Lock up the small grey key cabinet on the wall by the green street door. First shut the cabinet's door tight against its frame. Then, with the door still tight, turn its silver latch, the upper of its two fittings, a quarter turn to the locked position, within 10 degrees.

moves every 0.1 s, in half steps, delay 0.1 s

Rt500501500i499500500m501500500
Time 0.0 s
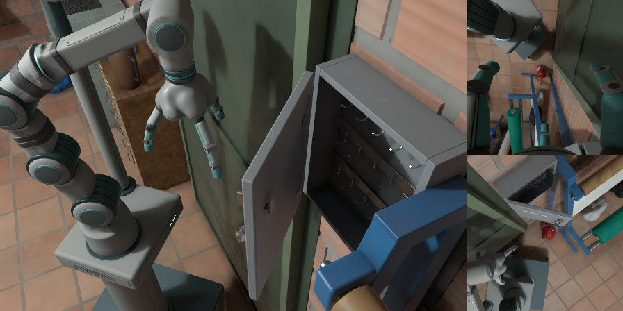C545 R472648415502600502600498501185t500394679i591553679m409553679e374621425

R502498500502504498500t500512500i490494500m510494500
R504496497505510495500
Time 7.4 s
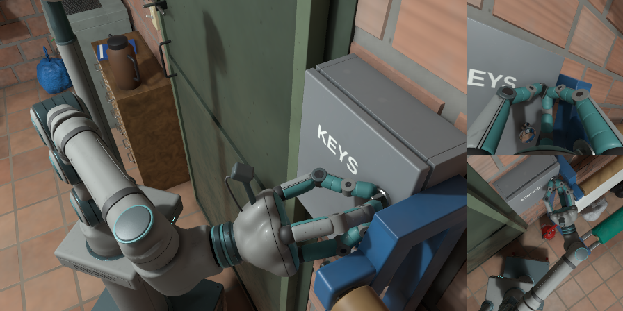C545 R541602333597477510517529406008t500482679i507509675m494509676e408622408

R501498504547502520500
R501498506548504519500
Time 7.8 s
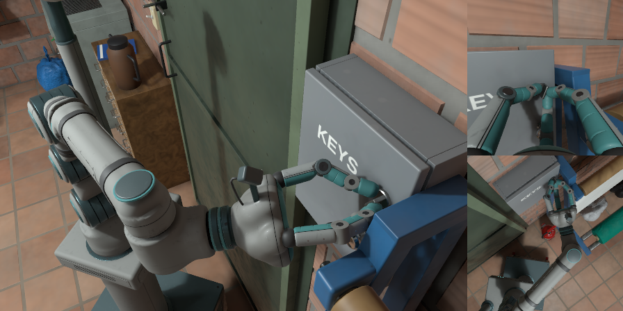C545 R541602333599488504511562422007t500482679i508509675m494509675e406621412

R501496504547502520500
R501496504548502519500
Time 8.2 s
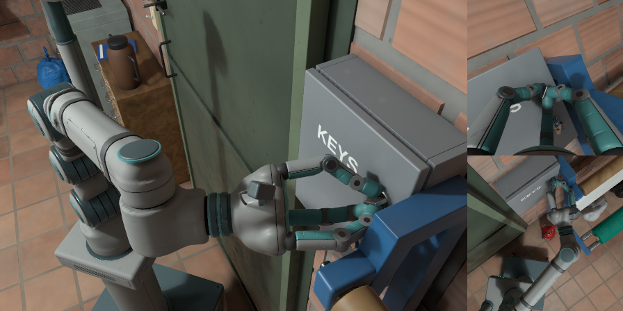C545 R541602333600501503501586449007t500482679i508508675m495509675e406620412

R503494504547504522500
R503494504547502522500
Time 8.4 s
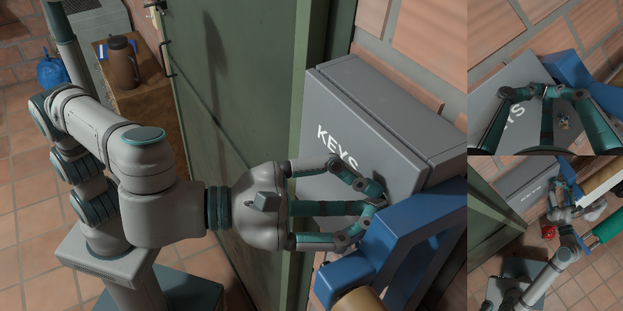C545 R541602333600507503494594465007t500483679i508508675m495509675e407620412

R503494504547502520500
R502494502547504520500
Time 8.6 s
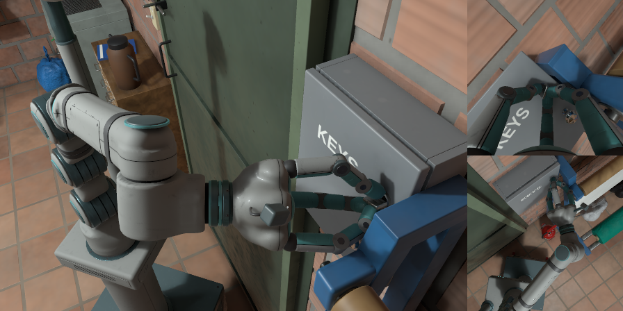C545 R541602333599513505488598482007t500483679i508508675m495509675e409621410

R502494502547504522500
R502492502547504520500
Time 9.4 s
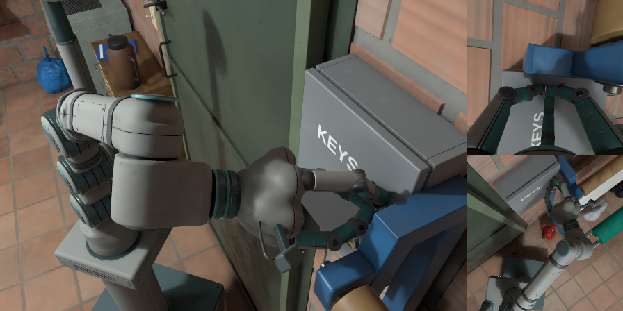C545 R541601334596527512471591529007t500484678i510507676m497512675e415624403

R502498500501500504500
hold
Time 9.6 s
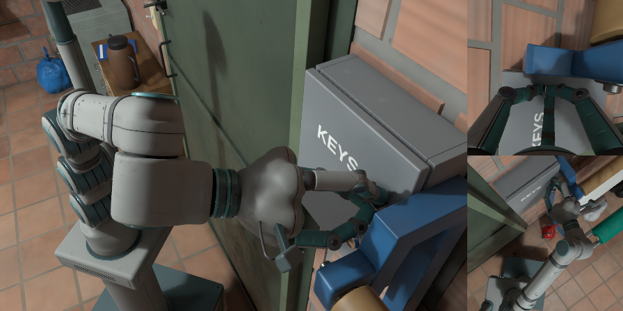C545 R541601334596527512471591529007t500484678i510507676m497512675e415624403

Rt500528481i471482474m524478475
Rt500520487i480486483m516482484
Rt500504496i497496496m498493497
Rt500492500i510504502m485501503
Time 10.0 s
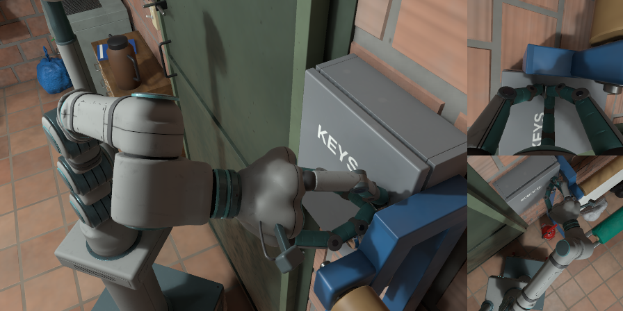C545 R541601334595527512470591529008t500484678i510507676m497512675e415624403

Rt500491501i511505503m483502504
Rt500490503i511505504m483501505
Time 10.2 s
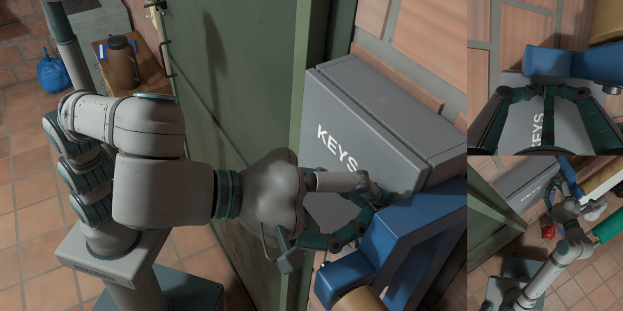C545 R541602333595528512470591529020t500479677i516510677m488514676e416624402

R498496502t500495501i506503502m488501503
Rt500498501i502501501m493499502
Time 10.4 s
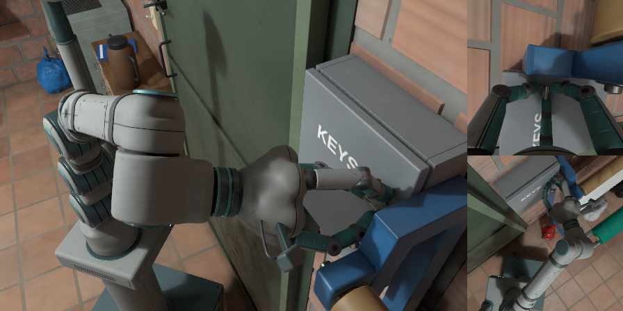C545 R541601334595528512469591529029t500475679i521512679m481514678e416624402

Rt500498500i501501500m493499501
R490496500t500499501
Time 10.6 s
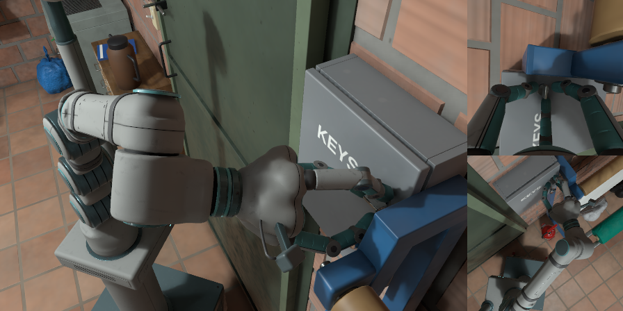C545 R541601334595529512469590529030t500474679i522512679m480513678e416624402

R477492498t500493500i506503500m488502501
R463486497t500492500i508504500m490505501
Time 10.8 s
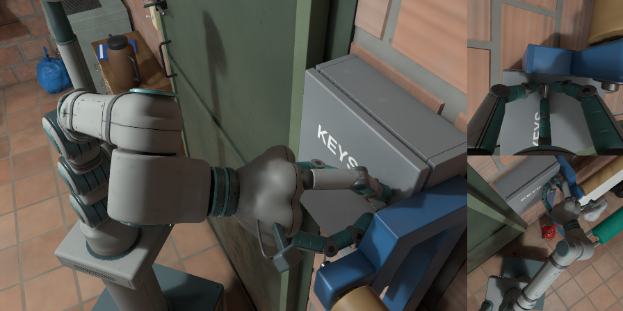C545 R539600333595529512469591529036t500472679i523513679m474513679e415623403

R452486493t500495500i505503500m497503500
R437482490t500488500i511507500m492507500
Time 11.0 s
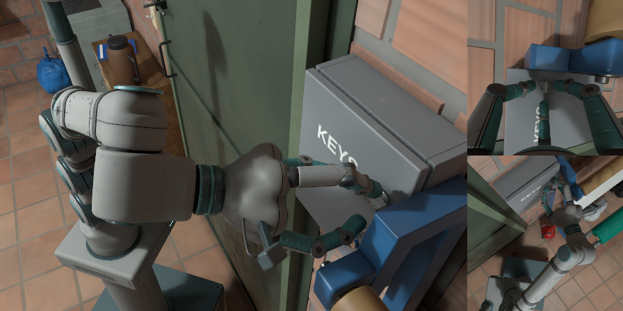C545 R533599333595528512469591529047t500467679i528516679m469516679e413623404

R429478491t500494500i506503500m498503499
R433478492t500484500i514508500m488508500
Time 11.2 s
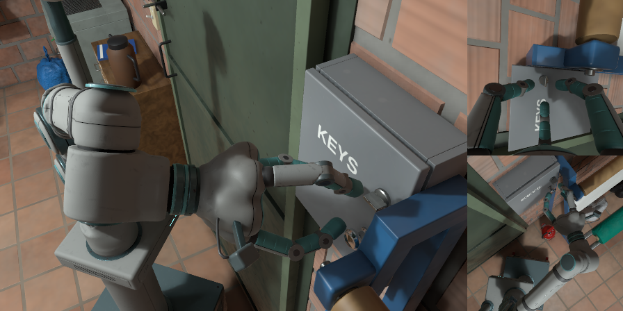C545 R525596332595528512469591529058t500461679i533519679m466519679e409622405

R446484492t500496500i505502500m497502500
R460490493t500486500i513507500m488507500
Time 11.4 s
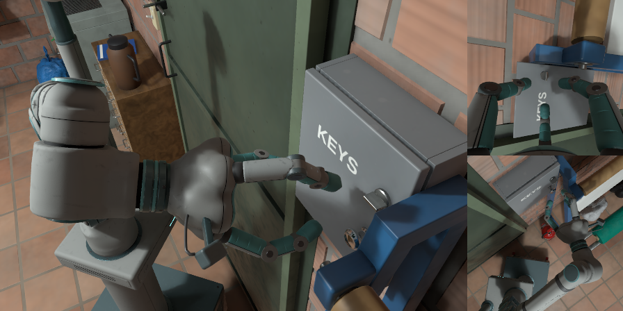C545 R520595331595528512469591529068t500455679i537522679m462522679e408621406

R471492497t500486500i513508500m487508500
R485494499t500487500
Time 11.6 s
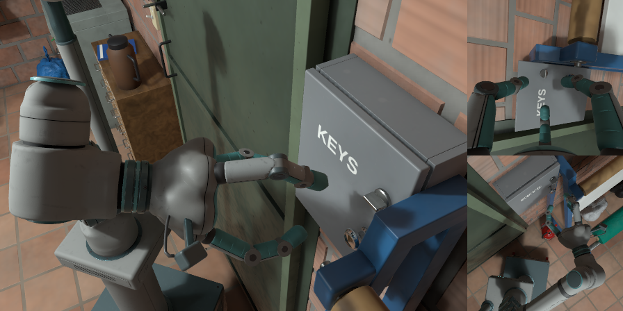C545 R516593331595528512469591529086t500446679i545526679m455526679e406621407

hold
hold
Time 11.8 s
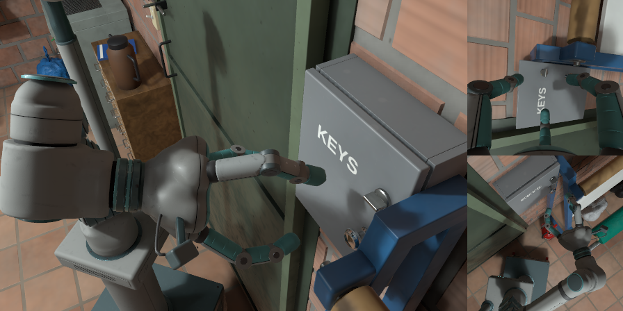C545 R515593330595529512469590529099t500441679i551530679m449530679e406621406

hold
hold
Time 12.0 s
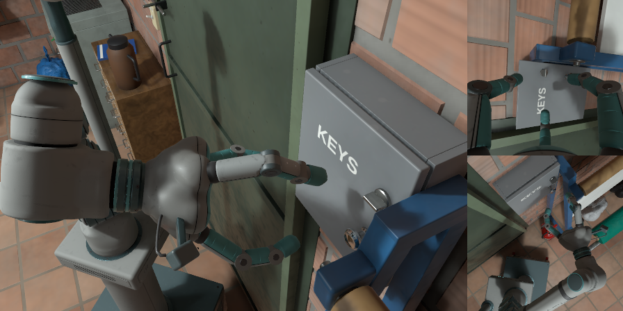C545 R515593330595529512469590529100t500440679i552530679m448530679e406621406

hold
hold
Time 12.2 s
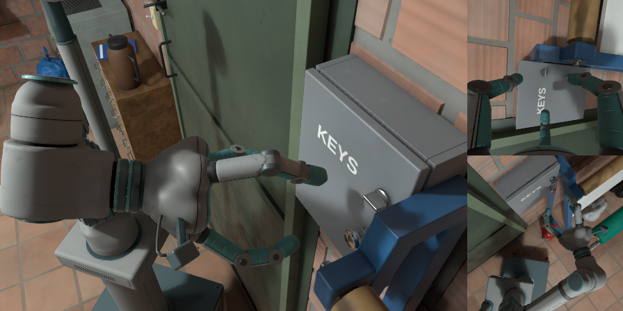C545 R515593330595529512469590529100t500440679i552530679m448530679e406621406

hold
hold
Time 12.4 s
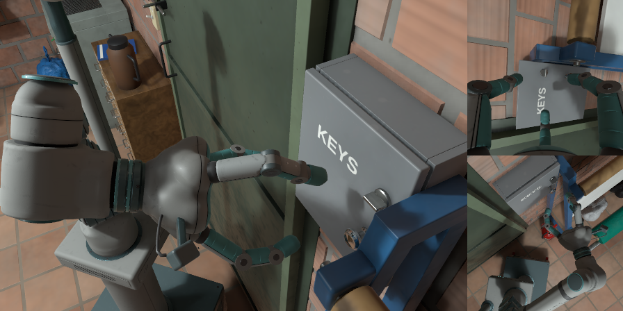C545 R515593330595529512469590529100t500440679i552530679m448530679e406621406

hold
hold
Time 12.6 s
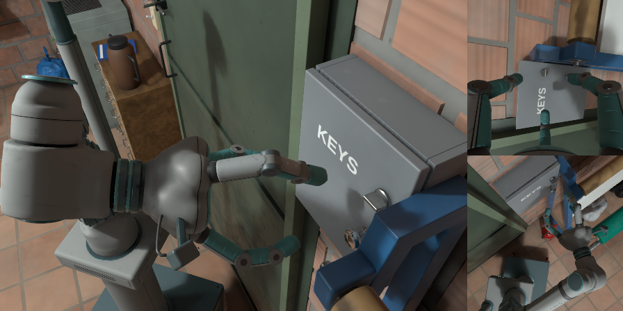C545 R515593330595529512469590529100t500440679i552530679m448530679e406621406

done
